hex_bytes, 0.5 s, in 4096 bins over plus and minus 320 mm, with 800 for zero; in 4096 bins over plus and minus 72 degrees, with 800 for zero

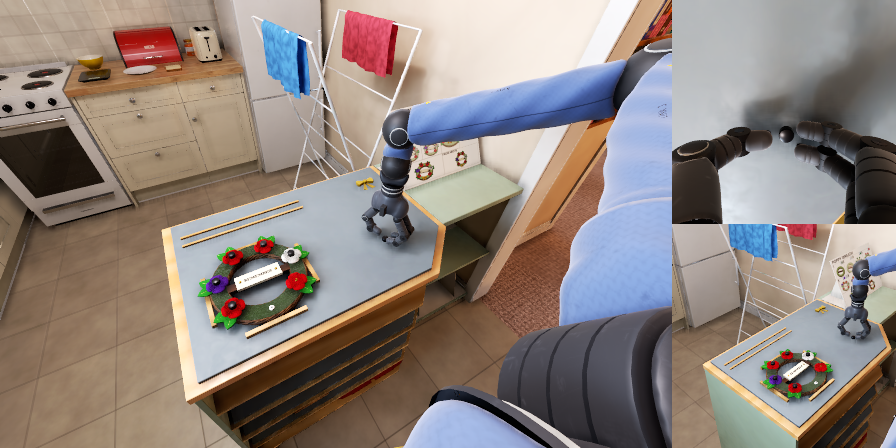R 153 658 654, 0 100 0, 82 0 -57, 26, tips 0 -25 159, 15 24 160, -15 24 160. Base. Camera 683, 0 68 73, 100 0 0

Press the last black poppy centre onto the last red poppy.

7FF80183A800800800E9B80081D8018007CE8008007CE800800800800
